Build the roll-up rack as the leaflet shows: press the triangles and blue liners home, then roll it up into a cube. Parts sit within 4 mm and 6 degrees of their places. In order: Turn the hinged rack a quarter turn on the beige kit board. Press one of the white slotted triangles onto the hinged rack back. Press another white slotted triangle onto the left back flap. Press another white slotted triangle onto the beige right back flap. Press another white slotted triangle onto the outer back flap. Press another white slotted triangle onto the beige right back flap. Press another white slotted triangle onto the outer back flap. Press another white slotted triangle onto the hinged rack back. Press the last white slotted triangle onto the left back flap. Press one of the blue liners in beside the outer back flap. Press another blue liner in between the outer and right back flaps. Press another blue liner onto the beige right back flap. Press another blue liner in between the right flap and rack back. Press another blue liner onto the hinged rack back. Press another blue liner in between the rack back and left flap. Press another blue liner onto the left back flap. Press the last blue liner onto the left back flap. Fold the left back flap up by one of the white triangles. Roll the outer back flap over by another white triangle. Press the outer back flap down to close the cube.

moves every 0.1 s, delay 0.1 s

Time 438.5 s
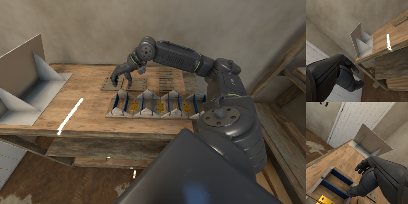C550 R468590353485599492402486511047t513509605i518569606m503570605r489570602l477571592e566568342 L369584241488597523546526415012t512478604i512443605m505463562r492466556l482467550e410561142 E456550

R539481506491521505500
R536482506491520505500
R529485504493516504500
R521488503495511503500
R512493501497506502500
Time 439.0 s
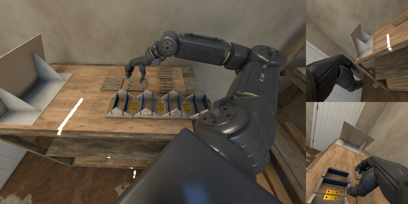C550 R482583355475596485410483540048t513509605i518569606m503570605r489570602l477572592e584553333 L369584241488597523546526415012t512478604i512443605m505463562r492466556l482467550e410561142 E456550

R506497501
hold
hold
hold
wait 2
B499500495
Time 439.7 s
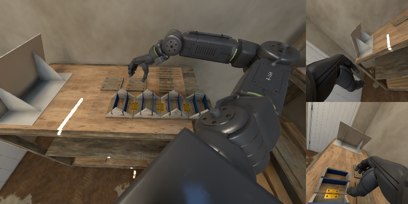C550 R484582355473595484412482543048t513509605i518569606m503570605r489570602l477572592e587549330 L369584241488597523546526415012t512478604i512443605m505463562r492466556l482467550e410561142 E456550

B497499487
B495498477
B492497468
B490496459
B489495451
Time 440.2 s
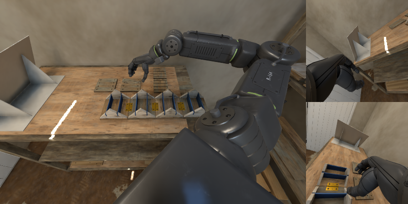C550 R484582355473595484412482543048t513509605i518569606m503570605r489570602l477572592e588549330 L369584241488597523546526415012t512478604i512443605m505463562r492466556l482467550e410561142 E456550

B487495444
B485495437
B484494431
B483494426
B482494423
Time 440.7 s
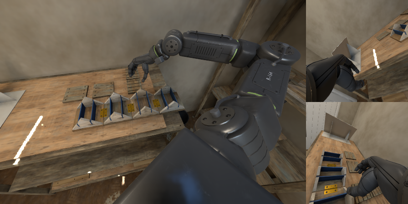C550 R484582355473595484412482543048t513509605i518569606m503570605r489570602l477572592e588549330 L369584241488597523546526415012t512478604i512443605m505463562r492466556l482467550e410561142 E456550

B481494421
B481493419
B481493419
B481493420
B481494422
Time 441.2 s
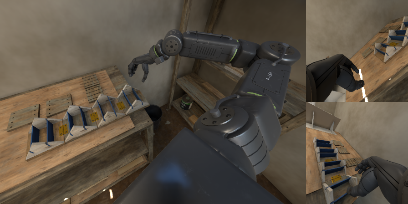C550 R484582355473595484412482543048t513509605i518569606m503570605r489570602l477572592e587549330 L369584241488597522546526415012t512478604i512443605m505463562r492466556l482467550e410561142 E456550

B482494425
B483494429
B485494435
B486495441
B488496448
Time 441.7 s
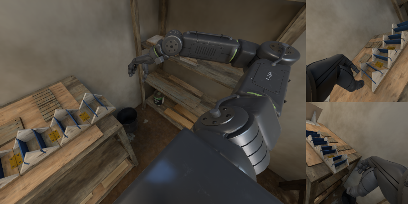C550 R484582355473595484412482543048t513509605i518569606m503570605r489570602l477572592e587549330 L368584241488597522546526415012t512478604i512443605m505463562r492466556l482467550e409561142 E456550

B490496456
B492497464
B494498473
B496498483
B498499492
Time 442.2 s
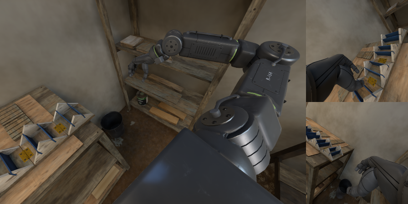C550 R484582355473595484412482543048t513509605i518569606m503570605r489570602l477572592e587549330 L368584241488597522546526415012t512478604i512443605m505463562r492466556l482467550e409561142 E456550

hold
hold
hold
hold
hold
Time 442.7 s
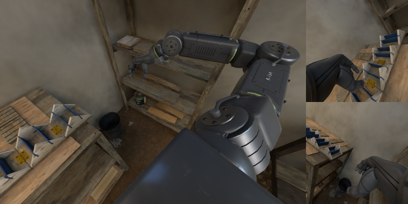C550 R484582355473595484412482543048t513509605i518569606m503570605r489570602l477572592e587549330 L369584241488597522546526415012t512478604i512443605m505463562r492466556l482467550e410561142 E456550

E504500
E521498
E550496
E583492
E613489
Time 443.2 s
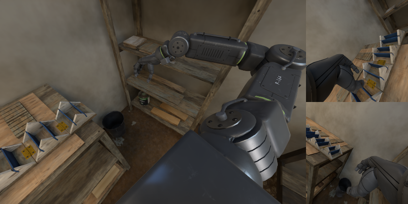C549 R493582356472595486415482550048t513509605i518569606m503570605r489570602l477572592e595549323 L370584251490597523540526412012t512478604i512443605m505463562r492466556l482467550e403561149 E460550

E635487
E648486
E650486
E640487
E619489
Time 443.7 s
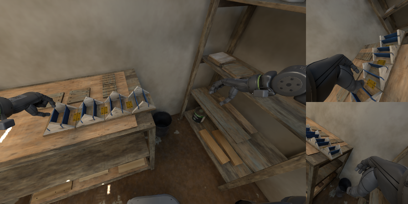C545 R574583331470595508467482593048t513509605i518569606m503570605r489570602l477572592e630550240 L412585331507597525473526407012t512478604i512443605m505463562r492466556l482467550e372562231 E500546

E590492
E555495
hold
hold
hold
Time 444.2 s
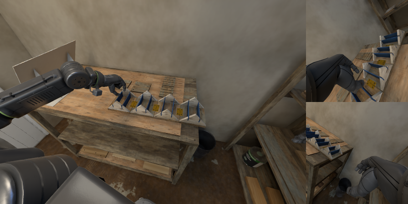C543 R610584287476595520513482598048t513509605i518569606m503570605r489570602l477572592e619551181 L465586360517597519435526429012t512478604i512443605m505463562r492466556l482467550e385563289 E527544

hold
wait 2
L495501502498498499500
L488502504496496497500
L478505509492493494500
L470507513489491492500
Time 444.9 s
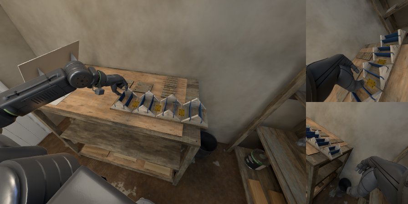C543 R611584286477595521514482597048t513509605i518569606m503570605r489570602l477572592e619551179 L465587361518597517435525428012t512478604i512443605m505463562r492466556l482467550e385563290 E528544

L463509516487489491500
L460510518486487490500
L458510518486486489500e499506494
L458510519485486489500e500506497
L457510518485486489500
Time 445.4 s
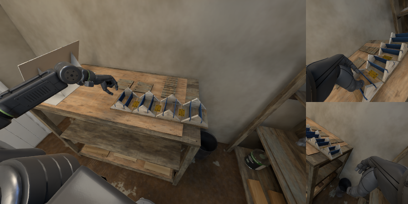C543 R611584286477595521514482597048t513509605i518569606m503570605r489570602l477572592e619551179 L451590367530595503451518415012t512478604i512443605m505463562r492466556l482467550e384565286 E528544

L458512518485487490500
L460518517486487490500
L466524515487488491500
L478534510491491494500
L491540505494494496500e502503505
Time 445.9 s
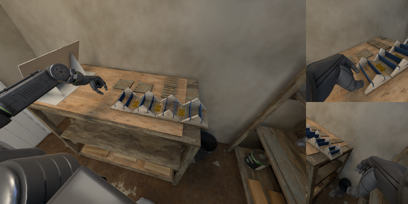C543 R611584286477595521514482597048t513509605i518569606m503570605r489570602l477572592e619551179 L435597375545589490470504405012t512478604i512443605m505463562r492466556l482467550e385566287 E528544

L500538501e501502502
L504529499e501500503
L504517498e500497501
L502508498
hold
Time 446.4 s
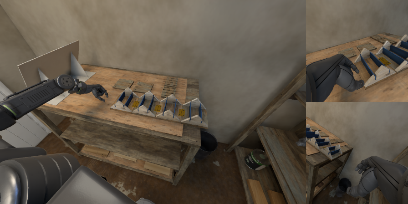C543 R611584286477595521514482597048t513509605i518569606m503570605r489570602l477572592e619551179 L434611376549586487475500403012t512478604i512443605m505463562r492466556l482467550e385566288 E528544

hold
hold
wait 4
L501498498
hold
hold
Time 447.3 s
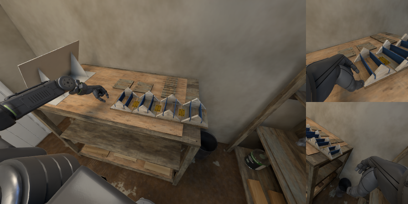C543 R611584286477595520514482597048t513509605i518569606m503570605r489570602l477572592e619551179 L434611376549587487475500403012t512478604i512443605m505463562r492466556l482467550e385565288 E528544

hold
L504508499
L509517498e501492506
L514527497e502488509
L517532496e504485515
L516529495e504487513
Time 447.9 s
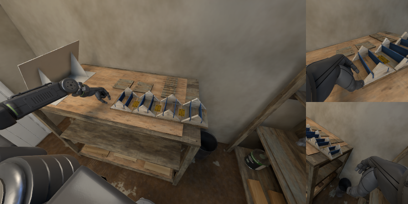C543 R611584286477595520514482597048t513509605i518569606m503570605r489570602l477572592e619551179 L437616375549586487475500403012t512478604i512443605m505463562r492466556l482467550e385563290 E528544

L513524495e505491514
L509514496
L504507498
hold
Lt500498500i500502500
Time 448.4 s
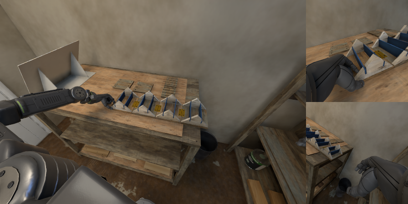C543 R611584286477595520514482597048t513509605i518569606m503570605r489570602l477572592e619551179 L442625374549586487475500403012t512478604i512443605m505463562r492466556l482467550e387560294 E528544

Lt500496500i500504500
Li500504500
Lt501496500i501505500
Li501505500
Lt500497500i500505500
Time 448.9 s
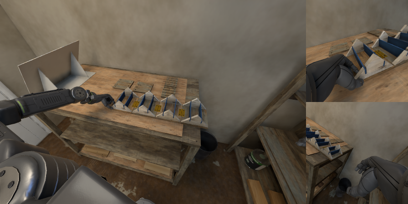C543 R611584286477595520514482597048t513509605i518569606m503570605r489570602l477572592e619551179 L442625374549586487475500403006t512474604i513448605m505463562r492466556l482467550e387560294 E528544

Lt500497500i500505500
Li499500500
Lt500496499i501506498
Lt501485495i503517493m500500498r500500498l500499498
Lt503476489i505526487m500500497l501500498
Lt504474487i506528484r500500497l501500498
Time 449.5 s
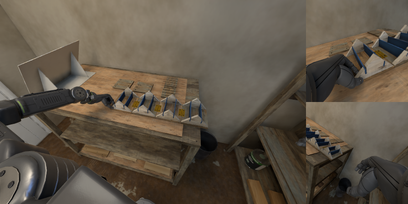C543 R611584286477595520514482597048t513509605i518569606m503570605r489570602l477572592e619551179 L442625374549586487475500403000t513470604i513452605m505463561r492466554l482467549e387560294 E528544

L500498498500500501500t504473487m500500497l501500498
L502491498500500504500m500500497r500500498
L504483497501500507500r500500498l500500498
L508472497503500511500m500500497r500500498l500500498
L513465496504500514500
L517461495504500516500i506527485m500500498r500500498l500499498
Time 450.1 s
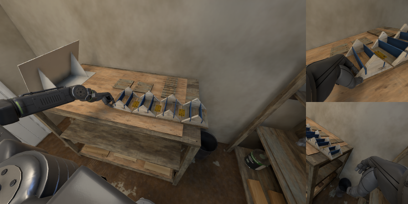C543 R611584286477595520514482597048t513509605i518569606m503570605r489570602l477572592e619551179 L443621373543590488475499403000t513470604i514453605m506463557r492467551l482467546e386559292 E528544

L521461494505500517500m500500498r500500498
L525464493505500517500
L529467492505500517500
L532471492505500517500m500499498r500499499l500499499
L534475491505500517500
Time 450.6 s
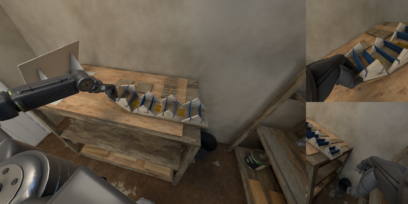C543 R611584286477595520514482597048t513509605i518569606m503570605r489570602l477572592e619551179 L451606372520598494475500403000t513470604i514453605m506463554r492467549l482466544e387557294 E528544

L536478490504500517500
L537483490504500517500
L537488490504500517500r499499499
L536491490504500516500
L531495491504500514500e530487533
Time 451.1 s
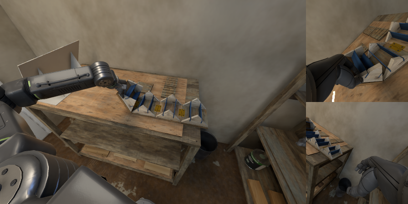C543 R611584286477595520514482597048t513509605i518569606m503570605r489570602l477572592e619551179 L465599368495600501475500403000t513470604i514453605m506462552r492466548l482465543e395553307 E528544

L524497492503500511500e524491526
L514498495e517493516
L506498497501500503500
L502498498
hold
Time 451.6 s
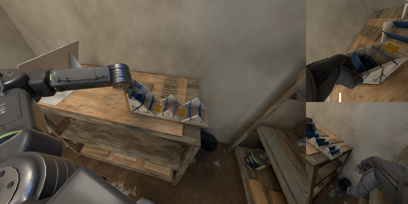C543 R611584285477595520514482597048t513509605i518569606m503570605r489570602l477572592e618551179 L473598366480598505475500403000t513470604i514453605m506462552r491465547l482465543e403550317 E528544

hold
hold
L500499499t502485494i503514494
Lt500499500i500501500
Lt500501500i500499500
Lt499501500i498499500
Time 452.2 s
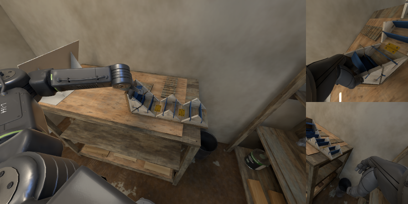C543 R611584285477595520514482597048t513509605i518569606m503570605r489570602l477572592e619551179 L473598366480598505475500403002t513472604i514452606m506462552r491465547l482465543e404550317 E528544

Lt500501499i499498499
Lt500502499i499498499
Lt500506500i499493500m500501504r500501503l500500501
Ll500502504
Lt500503500m500501507r501502504l500501503
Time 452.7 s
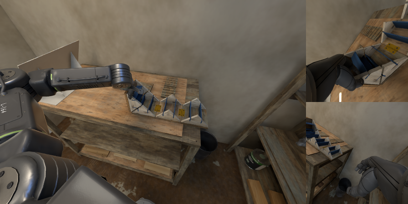C543 R611584286477595521514482597048t513509605i518569606m503570605r489570602l477572592e619551179 L473598366480598505475500403009t513476604i513447605m506463554r491466549l482465544e404550317 E528544

Lt500501500m500500504r500500505
L499495499m500499503r500500504l501501503
L499487499m500500502e502491500
L505475498r500500502l501501503e505479502
L514464496m499500502e512464505
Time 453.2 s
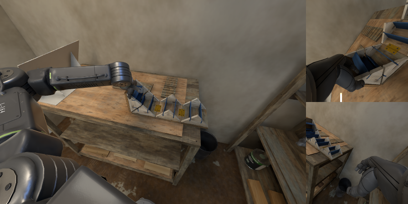C543 R611584286477595520514482597048t513509605i518569606m503570605r489570602l477572592e619551179 L473595366480598505475500403012t513478604i512443605m506463560r492466554l482467549e404549317 E528544

L528465492l500500501e523456511
L544479487m500500502e540454519
L557494484e555451523
L564503483m500500501e565452522
L566506482e573455518
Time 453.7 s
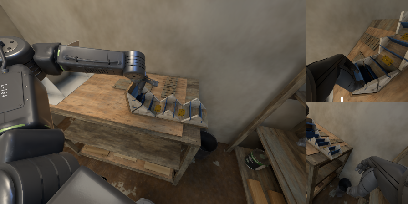C543 R611584286477595520514482597048t513509605i518569606m503570605r489570602l477572592e619551179 L489586362480598505475500403012t513478604i512443606m505464562r492466555l482467550e415533323 E528544

L566507482e576463513
L566507481e578469507
L566507481e577480504
L567507481e575489501
L567507482e575491495
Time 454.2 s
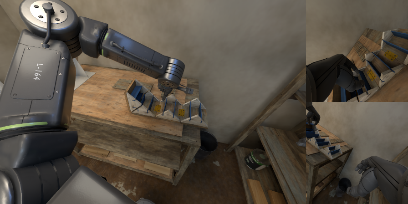C543 R611584285477595520514482597048t513509605i518569606m503570605r489570602l477572592e618551179 L517589354479598505476500403012t513478604i512443606m505463562r492466555l482467550e447517328 E528544

L567507482e573496491
L566507482e569503490
L566507482e565512489
L566507482e563517487
L565509482e561521484
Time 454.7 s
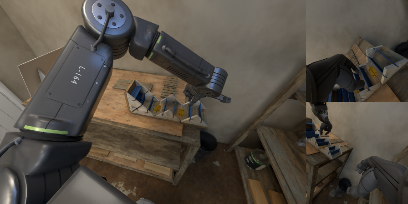C543 R611584285477595520514482597048t513509605i518569606m503570605r489570602l477572592e618551179 L546592347479598505476500403012t513478604i512443606m505463562r492466555l482467550e477516324 E528544

L565511482500501499500e557530485
L555519485e548542492
L540531489e535551499
L522537494e521551505
L508535498e509542507
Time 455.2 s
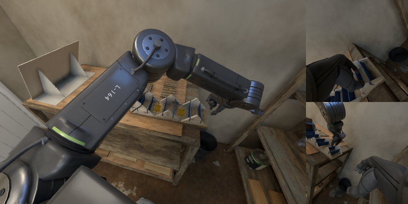C543 R611584286477595521514482597048t513509605i518569606m503570605r489570602l477572592e618551179 L569601341479598505475499403012t513478604i512443606m505463562r492466555l482467550e499529320 E528544

L500525500e502530507
L497514500
hold
hold
L499500500
